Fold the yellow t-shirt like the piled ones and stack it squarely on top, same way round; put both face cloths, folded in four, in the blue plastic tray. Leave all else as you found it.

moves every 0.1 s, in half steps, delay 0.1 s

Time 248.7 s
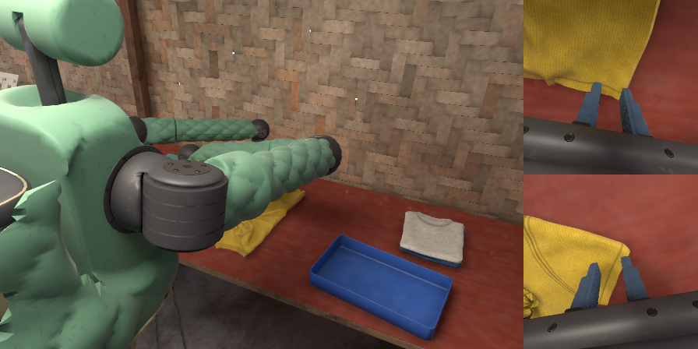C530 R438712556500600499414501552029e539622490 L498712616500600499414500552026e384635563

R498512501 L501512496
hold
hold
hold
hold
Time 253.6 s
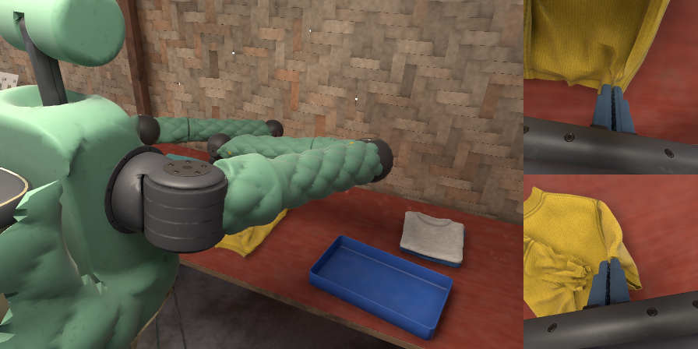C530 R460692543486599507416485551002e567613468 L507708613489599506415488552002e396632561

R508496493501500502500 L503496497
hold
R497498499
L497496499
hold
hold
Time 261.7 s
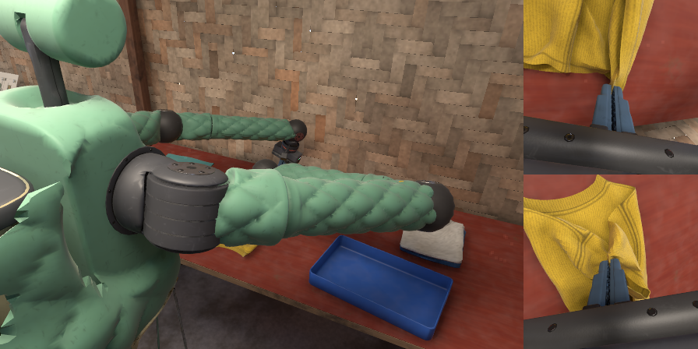C530 R484700527464591519422459548002e589622428 L519702609473595515419470550002e416626555

R507514491504502505500 L504512494505500509500
R509518490504502505500 L504516494506500511500
R511522490505500507500 L506520492506500511500
R509522490505500507500 L502522493506500511500
R507522491504500505500 L500522494505500509500
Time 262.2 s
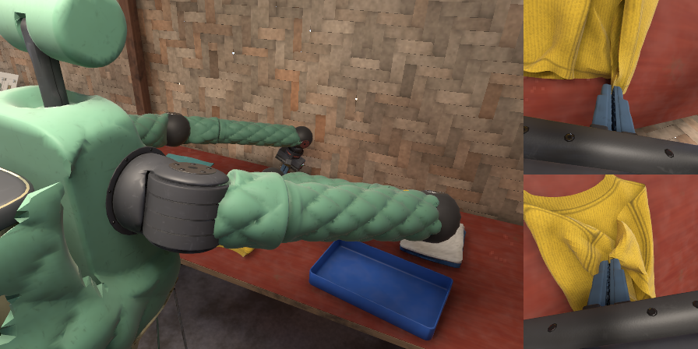C530 R487705525459589522425454547002e590625423 L521707608465592519422461548002e423627551

R506522492502500506500 L500520494504500505500
R504518494501500504500 L500516494503500503500
R502510495 L498512494
R499504496501500502500 L497504497501500502500
hold
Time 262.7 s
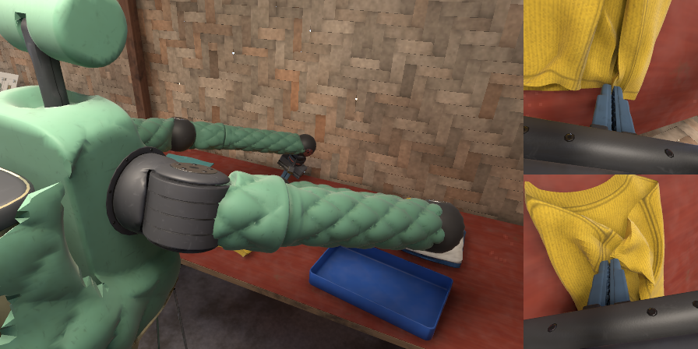C530 R488710523456587524426450546002e591628418 L522713607461590521423456547002e428630547

R497498499
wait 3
R496498499
hold
hold
R496496499
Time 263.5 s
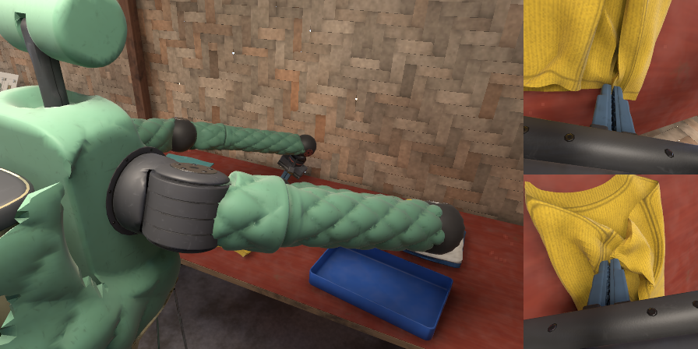C530 R488710523456586524427450546002e591628418 L522713607461590521424456547002e429630547

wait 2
R497498499
hold
R499496498502500499520 L497494497500500500520
R499494498 L499492496
R499492496 L499490496
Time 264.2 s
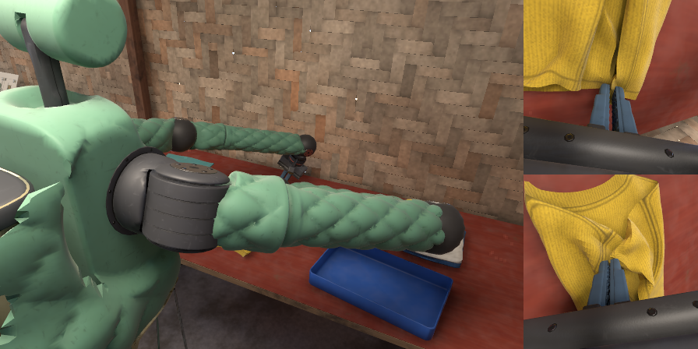C530 R488710523456586524427450546010e591628417 L522712606461590521424456547017e429630547

R499490496 L499490496
R501490497 L501488497
R503488497 L503486497
R504484494 L502482495
R506478494e504484501 L504478492
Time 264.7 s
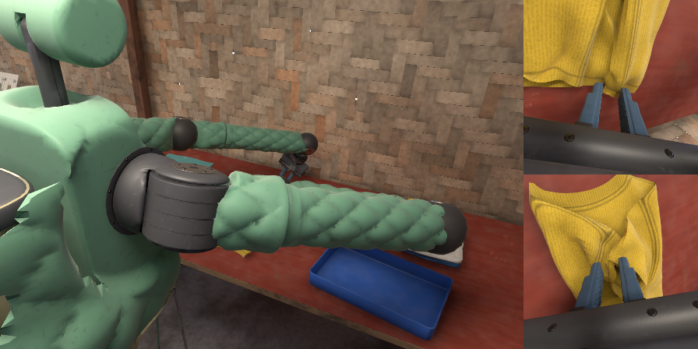C530 R489708523456586525427449546022e592627416 L523710606461590521424456547022e430629547

R510474492e506480498 L506472492
R512468492e507482491 L509468490
R508474493e504494492 L506472494
R502486495
R499496498 L497494499
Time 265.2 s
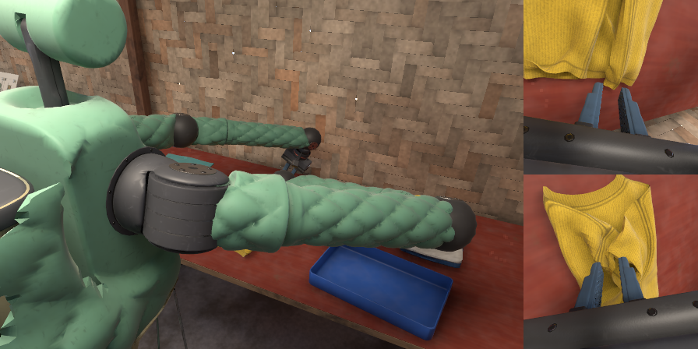C530 R492702521456586525427449546022e594623413 L526704605461590521424456547022e431626547

hold
hold
hold
R502482495495500493512 L491478486497500492512e495494504
R507464491491500486500 L485458476493500486500e464488525
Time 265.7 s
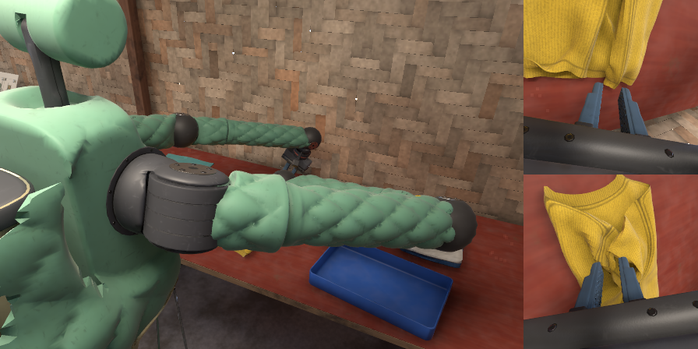C530 R492702521456587524427450546022e594623413 L526704604461590521424456547022e431626547

R511450488488500479500 L476440466491500480500e437490539
R511448483488500477500 L469436454488500477500e423498539
R509454484489498481500 L459442449488500479500e421504536
R506464485491498486500 L452454447490498484500e427508527
R504472486495498491500 L444466448492498488500e428512523
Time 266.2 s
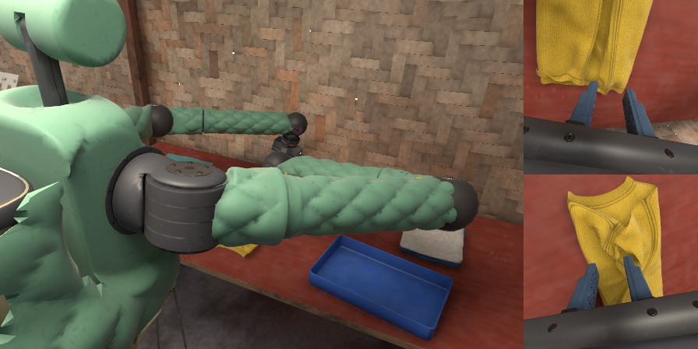C530 R496690517471595515419468550034e595613418 L518690594478597513417474550034e408623560

R504474486497498492500 L434466451492498490500
R502476487497498491500 L424468452492498490500
R499478485495496491500 L415468451492496490500
R497480484495496491500 L411472450492496490500
R497482486497498491500 L411476450494498489500e410510510
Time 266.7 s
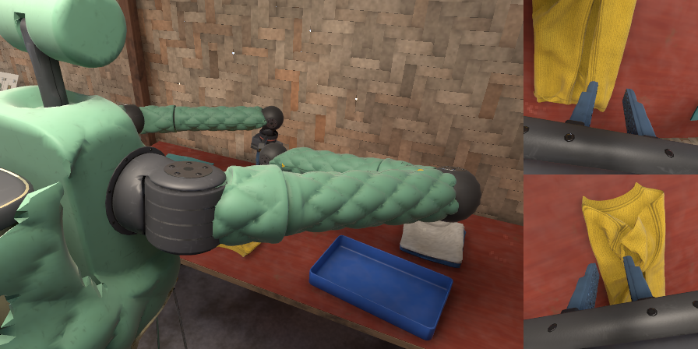C530 R497685514478597511416475549034e595608419 L500682581487599508414485549034e382625567

R497484486497498491500 L411478446494498489500e403508506
R499486485495498493500 L417482444492498490500
R497488486495498493500 L420486441492498490500
R497490486495498493500 L426490439493498492500
R494490487497498492500 L432492432493498492500
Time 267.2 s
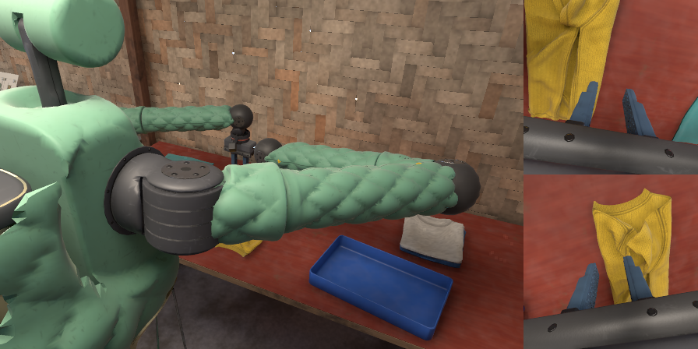C530 R497681510485599508414483548034e595605421 L478678567497600503412496548034e356628568

R494492487497500492500 L442498429495498491500e442512491
R492494488 L444500424495500493500
R492494488497500497500 L446500423495500493500
R492494488 L449502420495500493500
R490494491499500498500 L448502418495500493500
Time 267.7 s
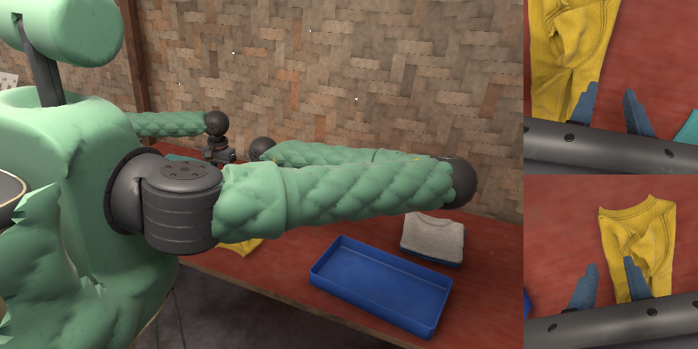C530 R495680508489599505413488548034e594603423 L463677549504600499412504547034e338631565

R490494491499500498500 L448506416496500495500
R489494491 L451506420496500495500
R491496493499500498500 L462508433496500495500e468512488
R494498494 L475504453497500497500
R496498495499500498500 L487502475
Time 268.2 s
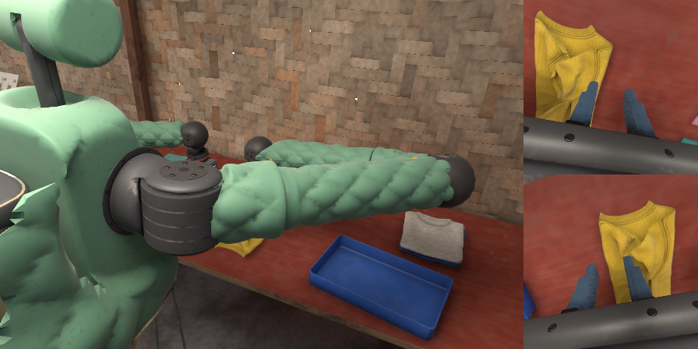C530 R493679506491599505413490548034e594603424 L452679529510599496412510547034e326635561

hold
L499498498
hold
hold
hold
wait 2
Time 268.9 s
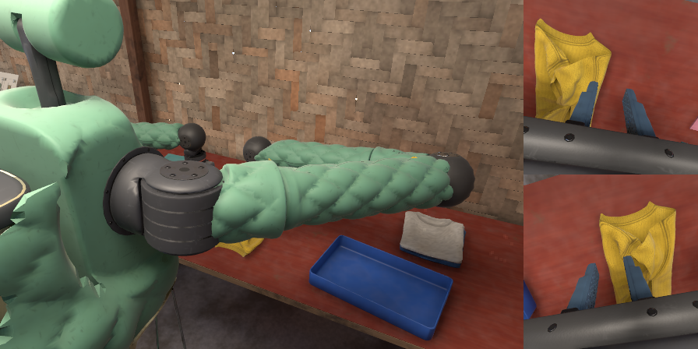C530 R493679505491600505413490548034e594603425 L451680527510599495412511547034e324635561

hold
R499498498500506500494 L501498497500508500494
R499498498498516501500 L501498497502516499500
R499500496498526501500 L502500495501524497500
R497500497498530501500 L502500495503530497500
R497502497497532503500e499504503 L502500495504534499500
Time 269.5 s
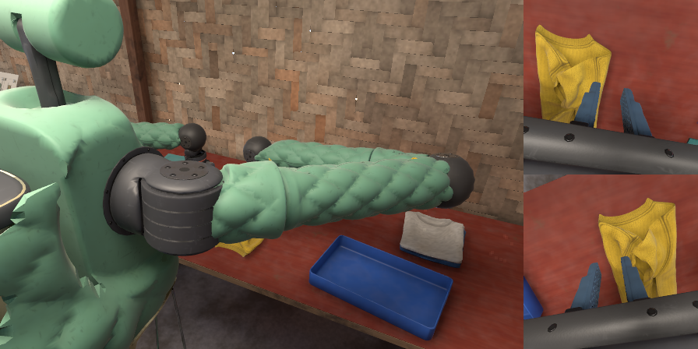C530 R493679505491600505418490557028e594604424 L451680527510599495418511556028e325635561

R497502497497534503500 L502500495504534499500
R499500496496534501500 L502500495504534499500
R497500497498534501500 L502500495504534499500
R497500497498534501500 L502500495504534499500
R497500497496534501500 L502500495502534499500
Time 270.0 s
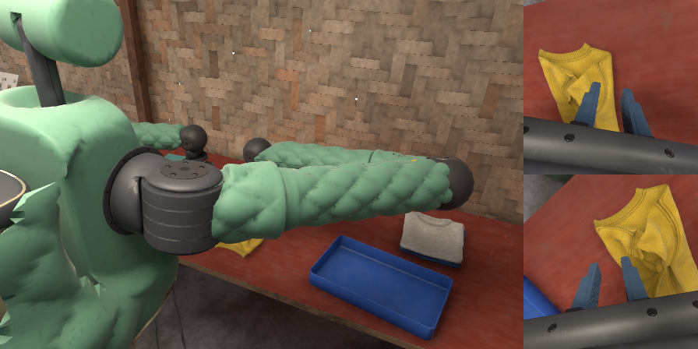C530 R492680505491600504439491579028e594605424 L452681526510599495439510579028e326633562

R497500497497534503500 L502500495501534497500
R499500496499532503500 L504500494503534497500
R499500496498532501500 L502500495504534499500e511490507
R497500497498534501500 L504498494504534499500
R497502497496534501500 L502500495504534499500
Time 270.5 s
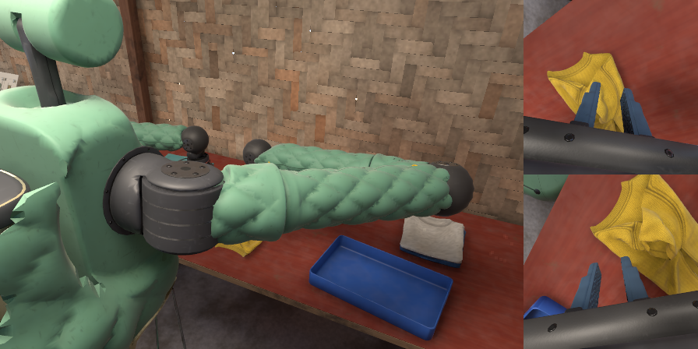C530 R492681504491599505466492594028e594608423 L453681525509599495467508594028e328632563

R497500497496534501500 L502500495504532499500
R497500497496534501500e498504505 L502500495503532497500
R497500497499534503500 L504500494503534497500
R497500497499532503500 L502500493502534499500
R497500497496532501500 L502500493502534499500
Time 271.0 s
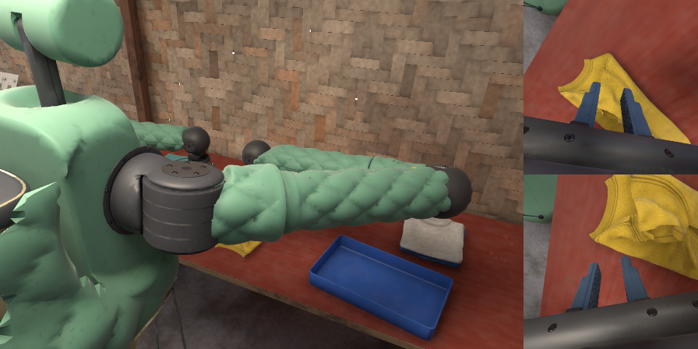C530 R492682504491599505497495600028e593609423 L455682525510599495497506600028e329630564

R497500499496534501500 L502500495504534499500
R497500499498534501500 L504500494503534497500
R497500497498534501500 L504500494503532497500
R496500495498534501500 L502500495504532499500
R497502497496534501500 L502500495504534499500
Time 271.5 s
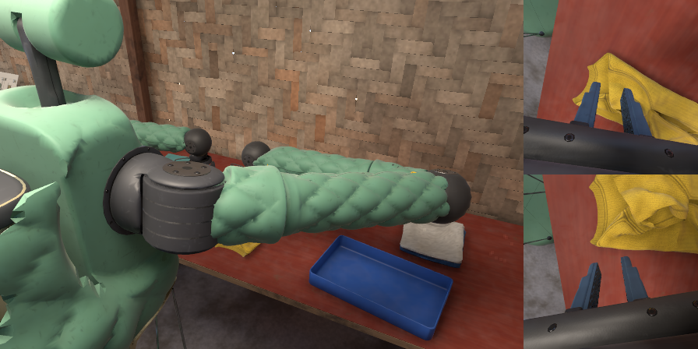C530 R491682504491599505527498596028e593612422 L456683523510599494528503596028e331629564

R497500497497532503500e499504503 L502500495504532499500
R497500497499526503500 L501498497502526499500
R499498498500518500500 L501498497502518499500
L499498496502510499500
Le501498502
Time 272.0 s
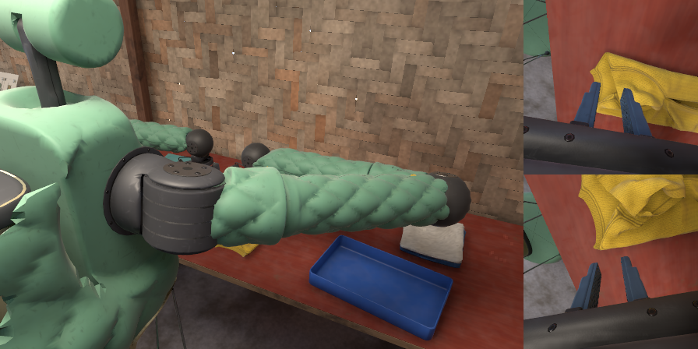C530 R491683503491599505551500586028e593614422 L457683523509599494551500586028e332628565

R497498499500500500500
hold
hold
hold
L500498500
hold
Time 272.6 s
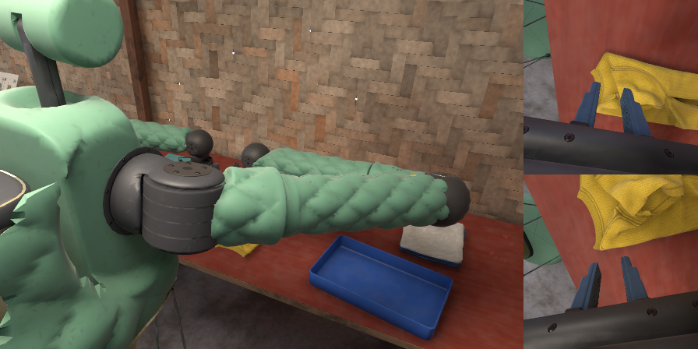C530 R491683504491599505552500586028e593614422 L456683523509599495552500585028e333627565

hold
L497498499
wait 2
R499500498 L499502498
R499512498e497520503 L499514498e503516501
R497530499e498538505 L499530498e503532501
R497546499e498550505 L497544499e500546500
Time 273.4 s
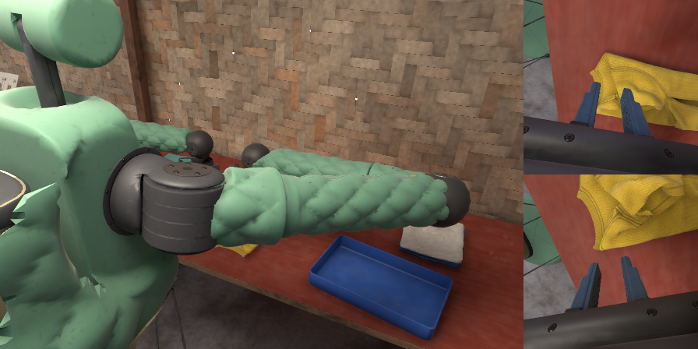C530 R491684504491599505552500586028e593615422 L457685523509599495552500585028e333628565

R499550498e497550503 L497550499e501550497
R499544498e499546503 L499544498e502546499
R499540498e497546503 L499540498e502546499
R497536499e498544505 L499536498e502542499
R497536497e498542505 L499536498e502540499
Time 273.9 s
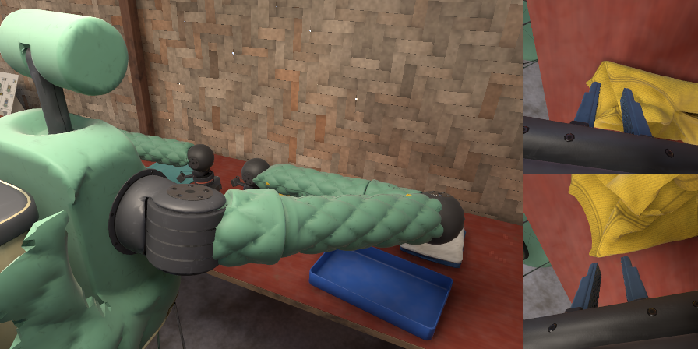C530 R491697504491599505552500586028e593627422 L457697523509599495552500585028e332640565

R497532499e499538504 L499532498e503536501
R499524498e499534504 L497524499e503536501
R499510498e499522504 L497510499e501522502
hold
L499496498
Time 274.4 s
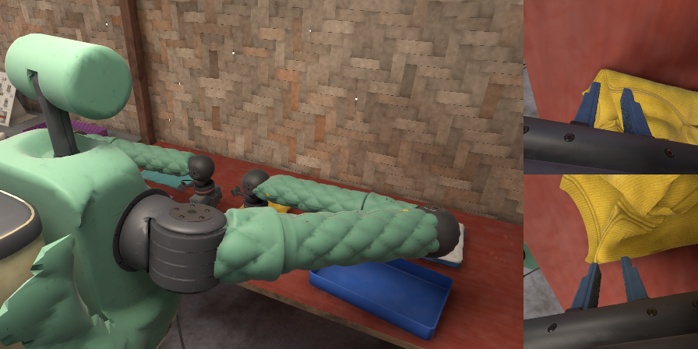C530 R491705503491599505552500586028e593635422 L456705523509599495552500585028e332648565

hold
hold
R499506498 L499506498
R497514499 L499514498
R497524497499500498500 L501524496
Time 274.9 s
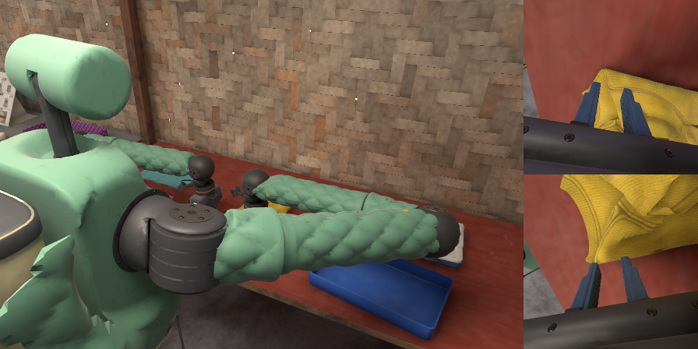C530 R491705503491599505552500586028e593635422 L456705523509599495552500585028e333648565

R496528495 L501528496
R496532495499502498500 L501532496501500502500
R498530494499502498500 L501528497
R499524496 L501522497
R499516496 L499516496
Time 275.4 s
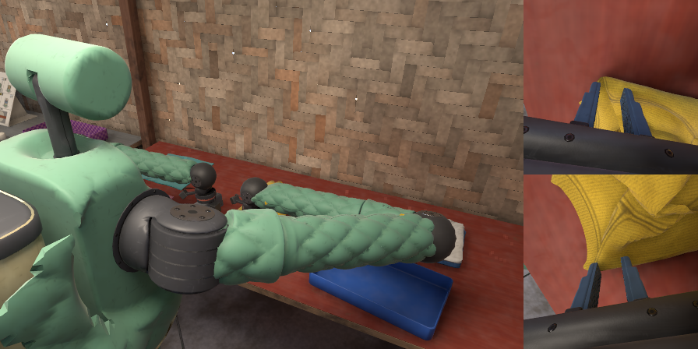C530 R490713503492600505552500585028e592639423 L457713522508600495552500585028e333652564

R497508499
hold
hold
R499496498
hold
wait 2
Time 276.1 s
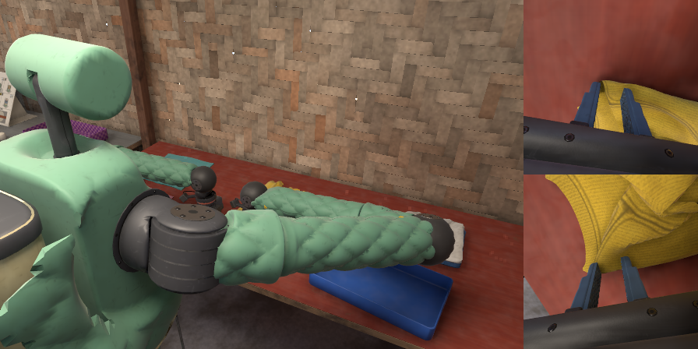C530 R490715502492600505552500585028e592641422 L457715522508600495552500585028e333653564

R497500499 L499500498
R497502499 L499502498
R497504499 L499504498
R499504498 L499504498
R499504498 L499504498
L500502500
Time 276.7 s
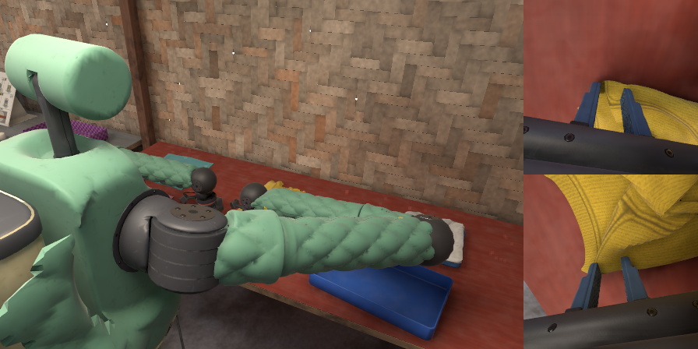C530 R490716502492600505552500585028e592641422 L457716522508600495552500585028e334654564

R497502499
L499502498
hold
hold
R497502499
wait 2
R500502500498500501494 L500502500500500500494
R500502500498500501490 L501502502500500500490
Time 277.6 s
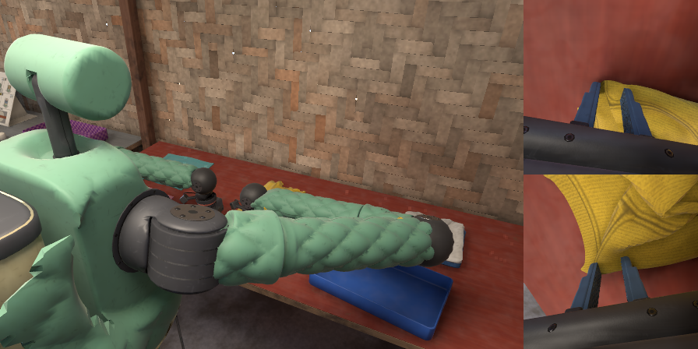C530 R490716502492600505552500585028e591642423 L457716522508600495552500585028e334654564

R501502502500500500490 L501502502498500501490
R501502502500500500491 L501502502498500501490
L500502500500500500491
R498502501499500498495 L500502500500500500493
R500502500499500498495 L500502500500500500495
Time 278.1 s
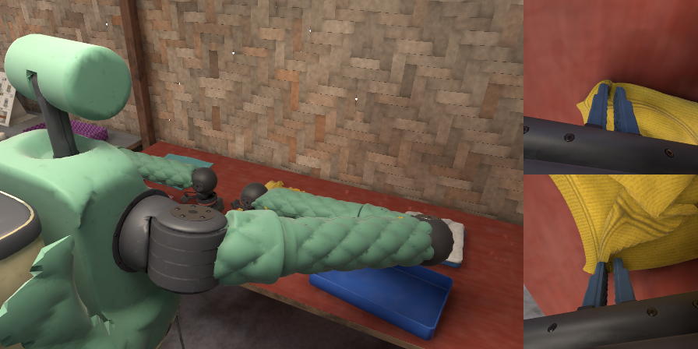C530 R491716503492600504552500585004e591642423 L458716523508600495552500585004e334654564

R500502500500500500500 L501502502
hold
hold
hold
R500494500 L498496501
R501486502 L499486503
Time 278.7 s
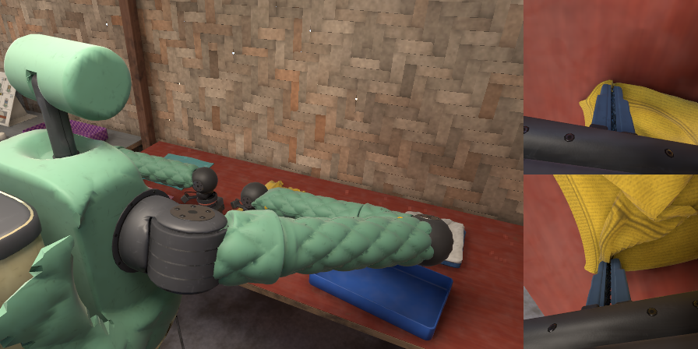C530 R491716503492600504552500585004e591642423 L458716523508600495552500585003e334654564

R503476503 L499476504
R503466503 L502466506501498502500
R503462503 L503464508
R505464507 L505464509500500500500
R506466511 L506464511
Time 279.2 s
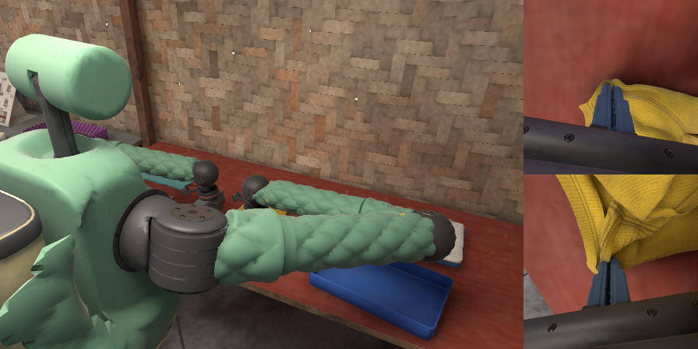C530 R492710505492600504552500585003e592639423 L458710525507600495552500586003e335651565

R507466514 L506466513
R508466516 L508468516
R510468516 L510468516
R508474512 L509472514
R505482509 L505480509
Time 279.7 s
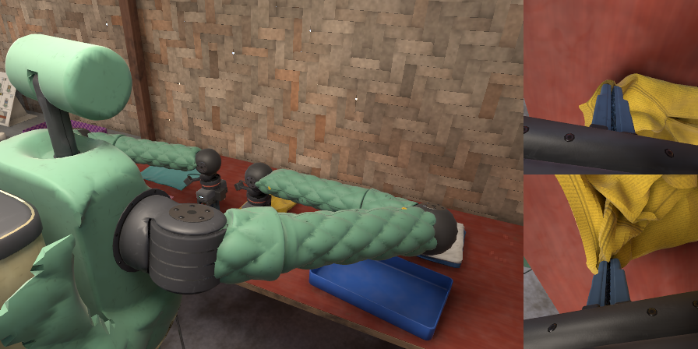C530 R494702509492600504552500585003e592635424 L461702529507600495552500586003e336647566

R501490504 L501490504
hold
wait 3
R502488506 L504488505
R507476514 L508476512
R512464523498500501500e499476515 L514464521498500501500
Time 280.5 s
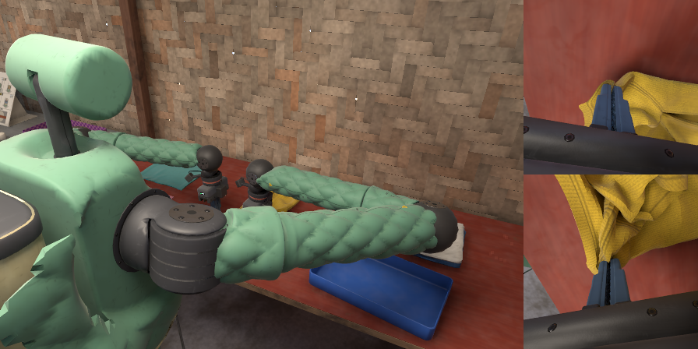C530 R495700510492600504552500585003e593633424 L462699530507600495552500586003e337646567

R515458524e500476513 L515460526
R517456530498498501500e500478513 L517456530498500501500
R519458531498498501500e498484513 L519458530496502501500
R519458531498500501500 L519460531
R517462532496500501500 L519462531499500503500
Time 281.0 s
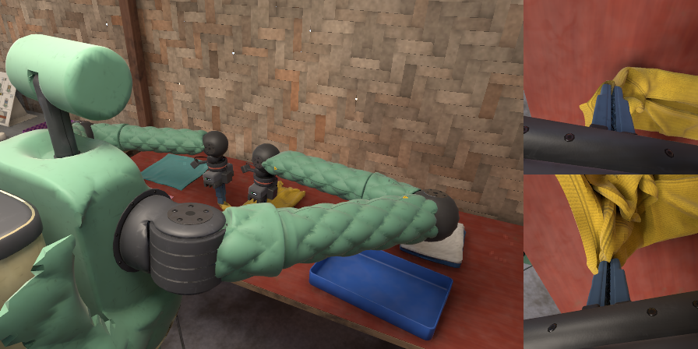C530 R500690518491600503552502586003e593627427 L466690537506600493552503585003e340641569

R518462534 L520462533e526478508
R521464535498500501500 L521466535498500501500e523480507
R520468533497500503500 L520468533496500501500
R521468535495500504500 L521468535495500504500
R521468537494500502500 L523468536495500504500
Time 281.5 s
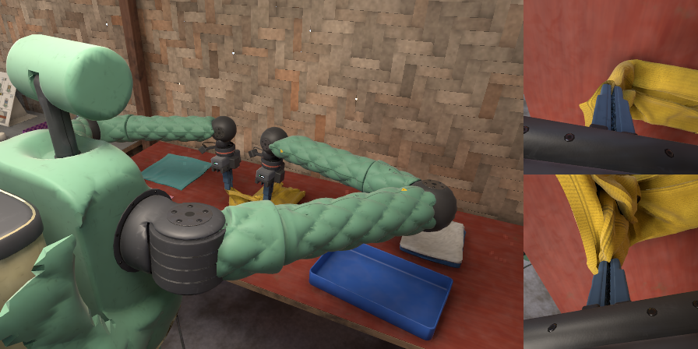C530 R505681527490599500551506586003e592623430 L472681547505599490552506585003e345635570

R522468539494500502500 L523470536494500502500
R523468541495500504500 L523468541494500502500
R525472540495500504500 L523470541495500504500
R525474540494500502500 L525474540495500504500
R525478540494500502500 L525478540495500504500
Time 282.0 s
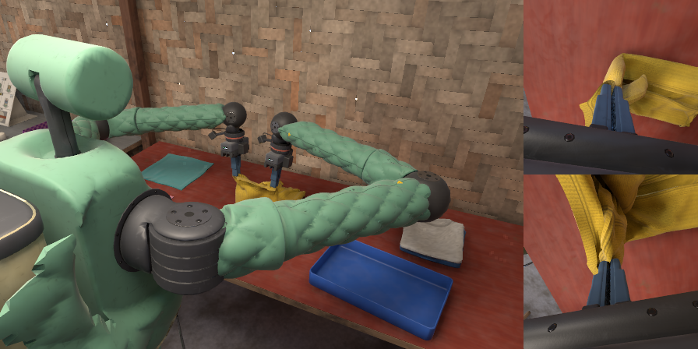C530 R512673538486599494551512585003e590620436 L478674557501599485552512585003e352632572

R523484541495500504500 L525484540495502504500
R523490541495500504500e483498536 L522490539495502504500e540494501
R523496541495498504500 L525496540494500502500e542498500
R525498542494498502500 L525500542492500503500e544498499
R525506542492500503500 L523506543493500505500e550508498
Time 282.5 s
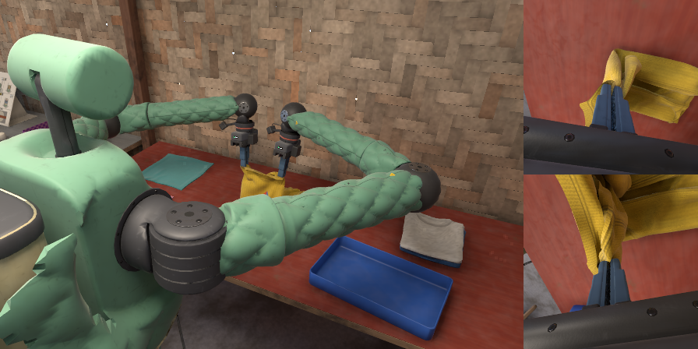C530 R518670549483598489550518585003e586618443 L485671568498598480552519583003e361629572

R524510545493500505500 L526510544493500505500e554510496
R525514542493500505500 L525516542493500505500e556508496
R525516540493500505500 L525516540495500504500
R524516538493500505500 L522516539495500504500
R521518537494500502500 L521518537493500505500
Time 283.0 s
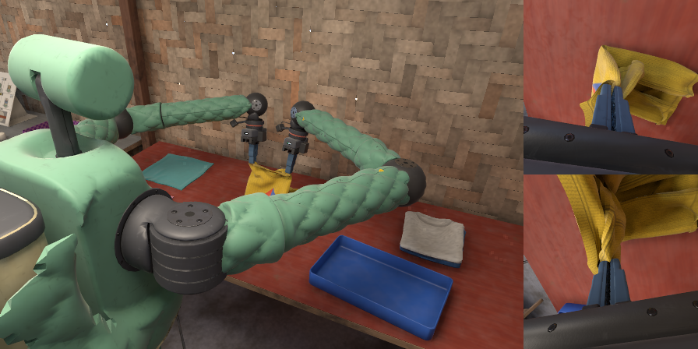C530 R526674561479596482549527583003e581620451 L493674580494596473551527582003e371629572

R521520537494500502500 L521520537493500505500
R519522536494500502500 L520522533495500504500
R519526531495500504500 L517526532497500503500
R517528530495500504500 L517528530496500501500
R519534530494500502500 L517532530494502502500
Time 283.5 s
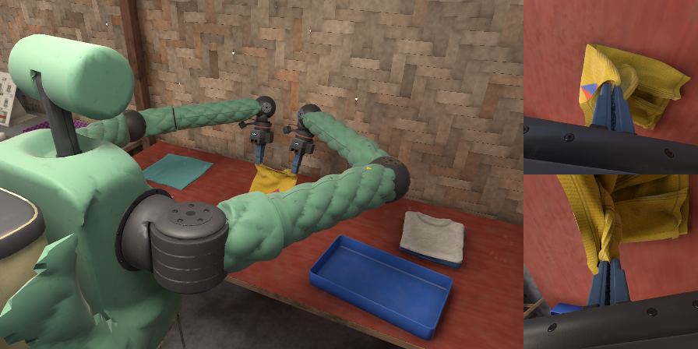C530 R532681571475594476548533581003e576623460 L499681590490594467550534580003e383632570

R514536529494498502500 L518536528495502504500
R516540528494498502500 L516542528495500504500
R515540524497500503500 L515542524497500503500
R510532518496500501500 L508532518496500501500e560510483
R506522511498500501500 L506520511498500501500
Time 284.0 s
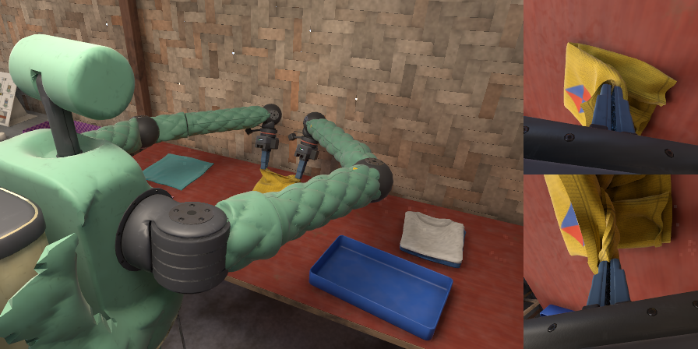C530 R537691578472592471546539580003e568629468 L503692598487592462550539577003e394636566

R500508506 L502508506
hold
R497496499
hold
hold
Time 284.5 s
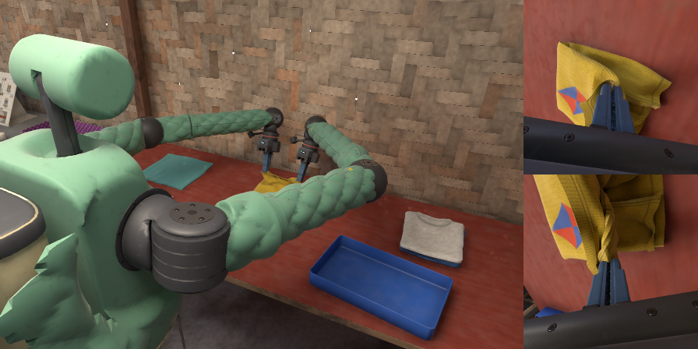C530 R538695580472591470546540579003e566630470 L505695600486591461549540577003e397636566

hold
hold
R498496501
hold
R496496499
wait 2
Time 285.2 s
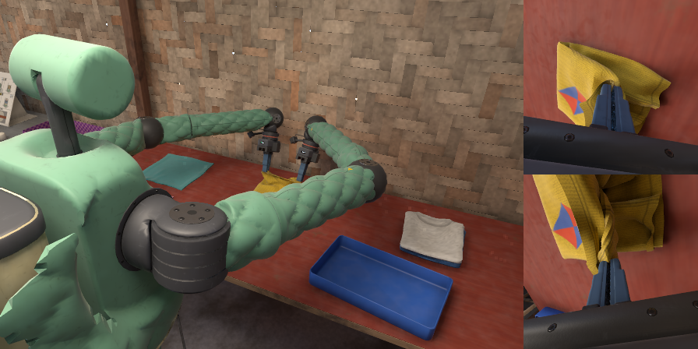C530 R538695581472591470546540579003e566630470 L505695600486591461549540577003e397636566

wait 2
R501502502 L499502503
R504508505 L503506508
R507514508 L506514511
R508518512 L507518514
R509520514 L507520514502500499500
